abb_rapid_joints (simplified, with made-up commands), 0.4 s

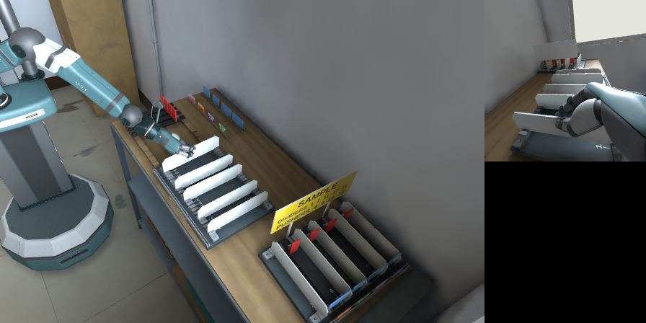R joints -40 52 78 -6 64, 632 532 106, 5 75 -66, 99 -10 -3, 0, tips 15 40 124, 24 52 125, 6 54 125. Torso joints 589. Base. Camera 1414 128 948, -54 45 -72, 58 81 7
MoveAbsJ [-40.2,51.6,78.1,-6.4,63.7], v10, fine, tool0;
g_MoveTo 0.0;
Set_thumb [14.6,39.8,123.7];
Set_index [24.2,51.5,125.4];
Set_middle [6.4,53.8,124.8];
Set_torso [589.2];
Set_base [0.0,0.0,0.0];

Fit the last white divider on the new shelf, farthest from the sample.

MoveAbsJ [-40.2,52.8,76.5,-4.3,66.4], v30, fine, tool0;
Set_thumb [18.3,54.8,117.8];
Set_index [22.2,43.6,122.8];
Set_middle [5.9,47.5,121.6];
